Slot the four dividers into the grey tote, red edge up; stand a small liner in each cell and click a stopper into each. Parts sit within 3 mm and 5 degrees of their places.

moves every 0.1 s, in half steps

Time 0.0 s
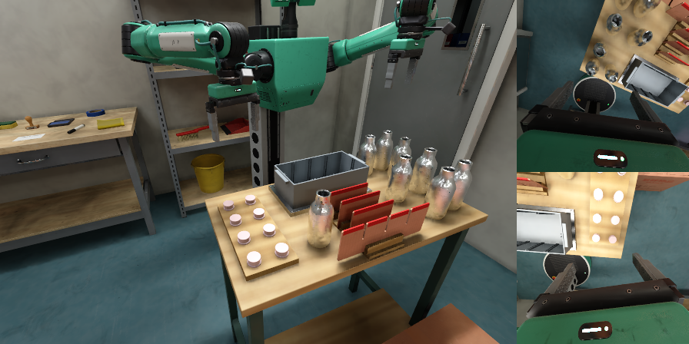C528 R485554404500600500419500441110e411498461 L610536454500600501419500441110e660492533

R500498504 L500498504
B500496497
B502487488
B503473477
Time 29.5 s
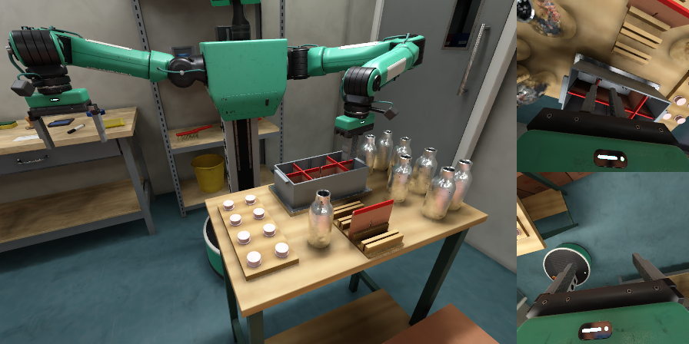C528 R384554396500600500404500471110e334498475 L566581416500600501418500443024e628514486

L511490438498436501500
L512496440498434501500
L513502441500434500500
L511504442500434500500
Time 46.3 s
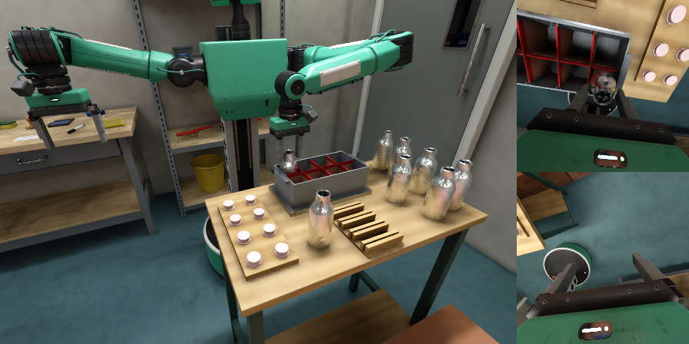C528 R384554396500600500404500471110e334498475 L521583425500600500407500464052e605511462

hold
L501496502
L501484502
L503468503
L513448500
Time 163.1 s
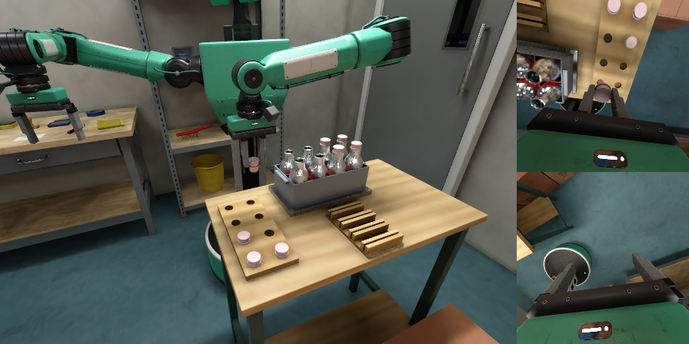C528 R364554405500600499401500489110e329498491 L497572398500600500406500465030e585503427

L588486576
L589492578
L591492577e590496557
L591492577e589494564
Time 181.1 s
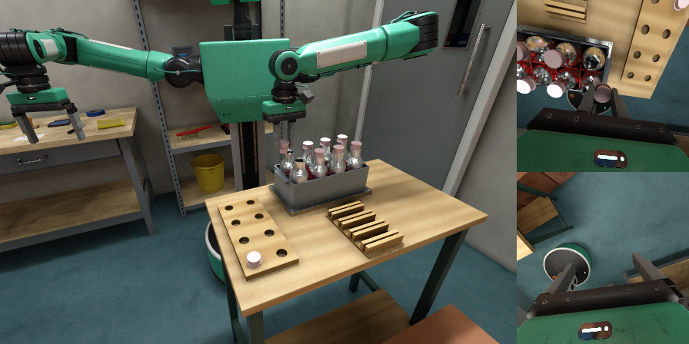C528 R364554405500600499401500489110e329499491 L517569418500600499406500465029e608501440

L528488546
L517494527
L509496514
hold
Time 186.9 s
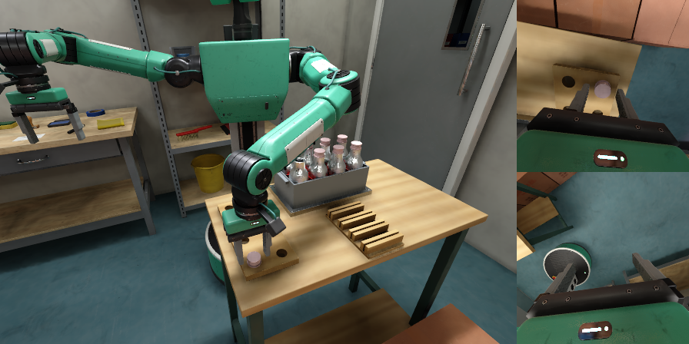C528 R364554405500600499401500489110e329498492 L494609350500600500406500465051e554532419

L503522501
hold
L502500504
L502498504500500500460
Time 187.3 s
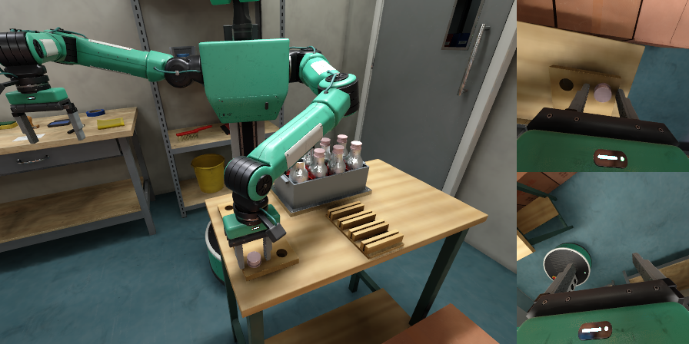C528 R364554405500600499401500489110e329498492 L494611349500600500406500465051e553534419

L502498504500500500460
L501498502500500500460
L501498502500500500469
hold
hold
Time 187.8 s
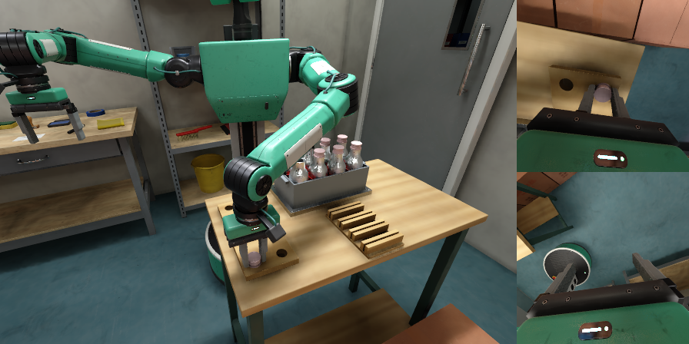C528 R364554405500600499401500489110e329498492 L494611349500600500406500465030e553534419

L502484504
L502466504
L504440505
L508418512
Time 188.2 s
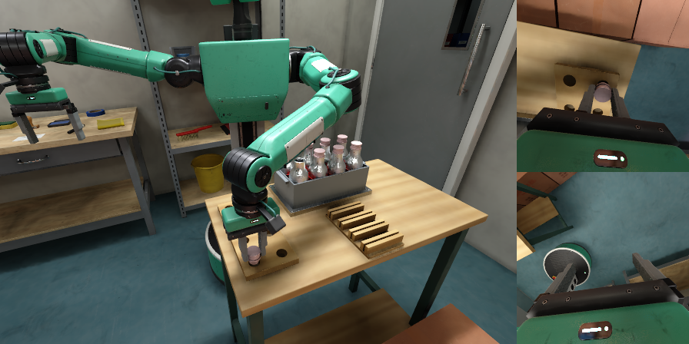C528 R364554404500600499401500489110e329498492 L494605350500600500406500465030e555530419

L514406526
L521406541e552440507
L532416556e565440512
L539430570
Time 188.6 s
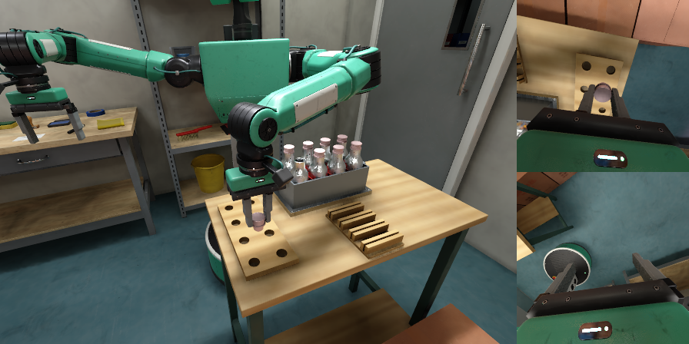C528 R364554405500600499401500489110e329498492 L498586357500600500406500465030e567517420

L546444580
L548456586
L551468591
L552474593
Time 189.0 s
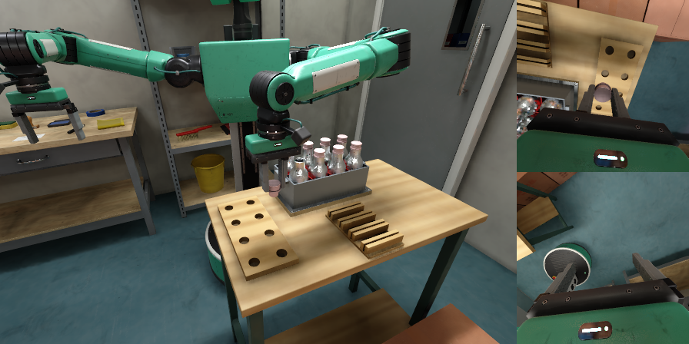C528 R364554405500600499401500489110e329498492 L508576374500600499406500465030e586509426

L552476593
L552476593
L552476593e569480545
L549476592e566480547
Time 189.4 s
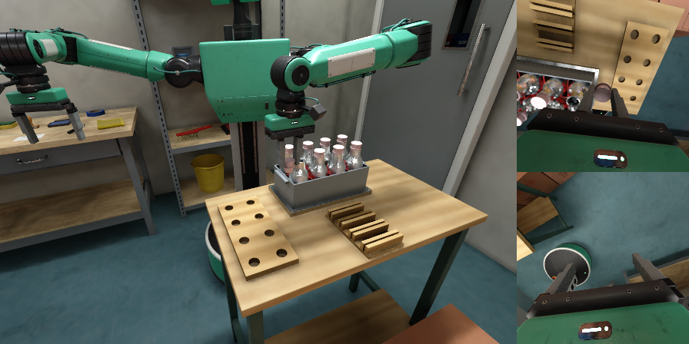C528 R364554405500600499401500489110e329499491 L519571394500600499406500465030e602505435

L545478583e558486544
L538482568e545492536
L526488547e530494526
L515494528
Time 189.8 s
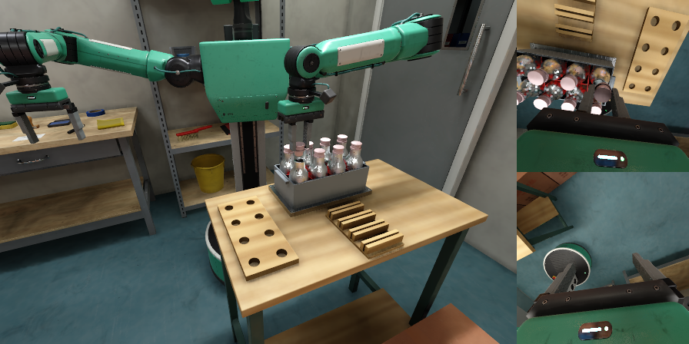C528 R364554405500600499401500489110e329498491 L527567408500600500406500465030e612502444

L509496514
hold
hold
L502500504
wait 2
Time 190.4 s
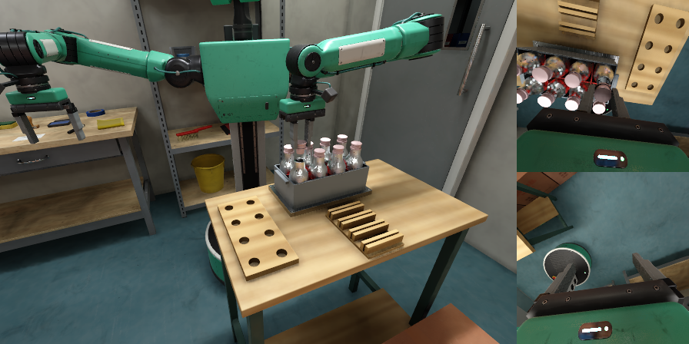C528 R364554405500600499401500489110e329498491 L528567409500600500406500465030e613502445

hold
L501512502
L501526502
L501534502
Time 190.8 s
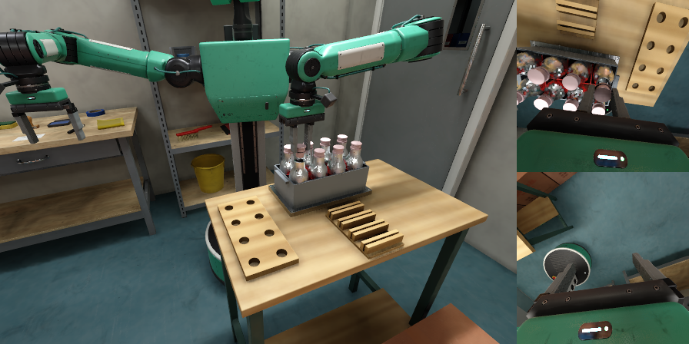C528 R364554405500600499401500489110e329498491 L527570409500600500406500465030e613504444

L501536502
L501536502
L501532502
L501526502
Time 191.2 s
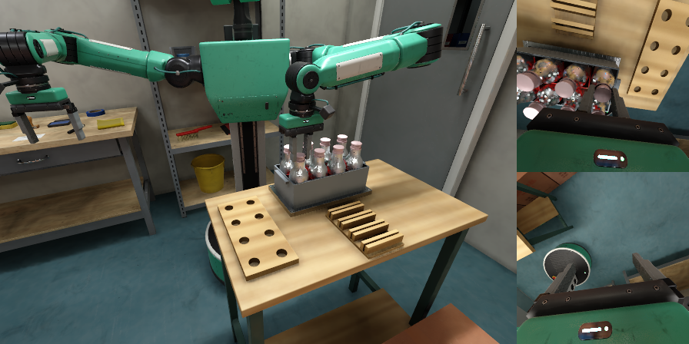C528 R364554405500600499401500489110e329498491 L527576409501600500406500465030e613507443

L502528504
L502530504
L503528503
L503518501
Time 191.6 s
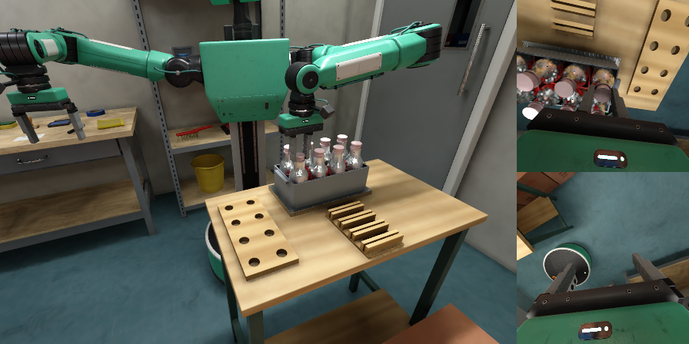C528 R364554405500600499401500489110e329498491 L527576409500600499406500465030e613508443

L503506503
L502504504
hold
L502504504
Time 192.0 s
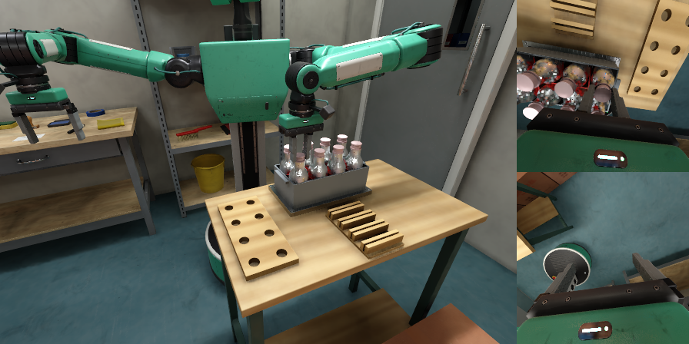C528 R364554405500600499401500489110e329498491 L527576409500600500406500465030e613508443

hold
L502504504501500502522
hold
hold
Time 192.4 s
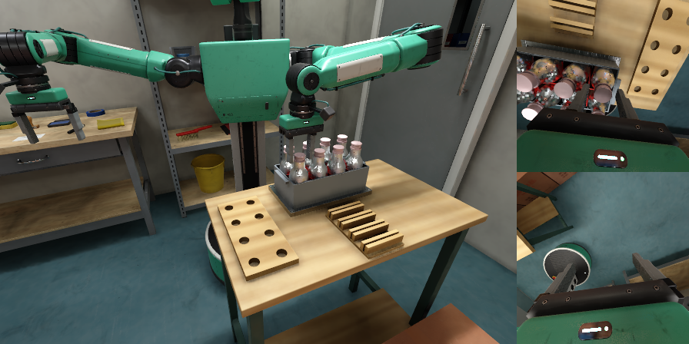C528 R364554405500600499401500489110e329498491 L527577409500600500406500465052e613508443

hold
L501494502
L503482501
L503466501500500500540e497476503
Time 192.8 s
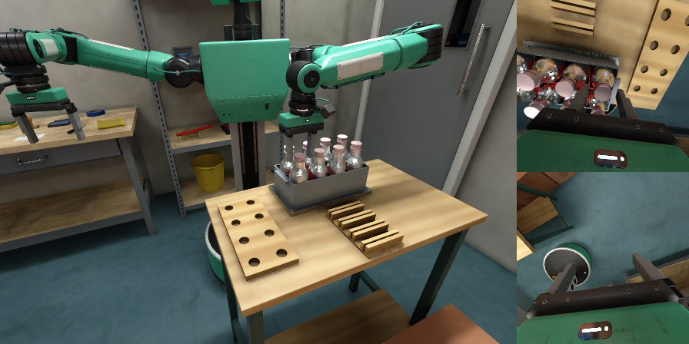C528 R364554405500600499401500489110e329498491 L527575409500600500406500465062e614508443

L503436503500500500540
L502412504500500500537
L502406504
L502418504
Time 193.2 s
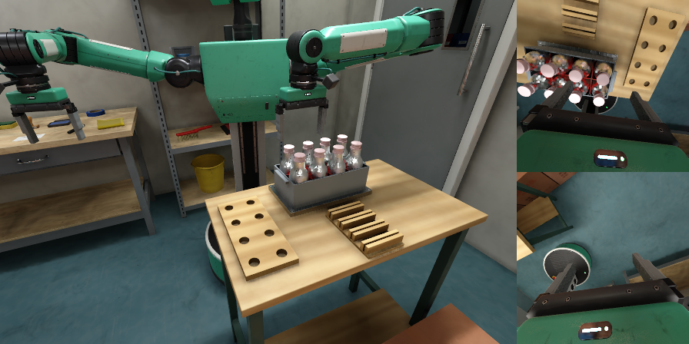C528 R364554405500600499401500489110e329499491 L527557409500600500406500465110e614499446

L503440501
L503464501
L501482502
hold
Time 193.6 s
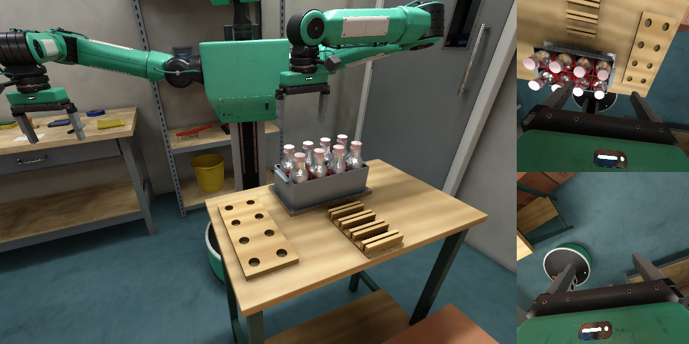C528 R364554405500600499401500489110e329498491 L527550409500600500406500465110e613496447

hold
hold
hold
hold
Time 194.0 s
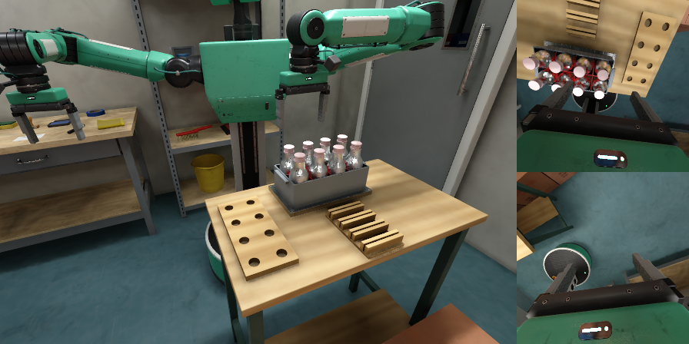C528 R364554405500600499401500489110e329498491 L527550409500600500406500465110e613496447

hold
hold
hold
hold
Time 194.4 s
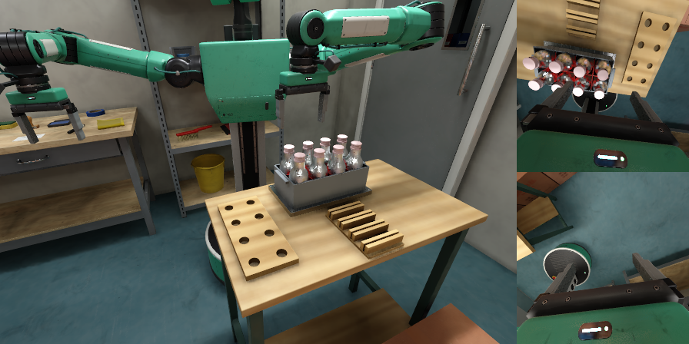C528 R364554405500600499401500489110e329499491 L527550409500600500406500465110e613496447

done
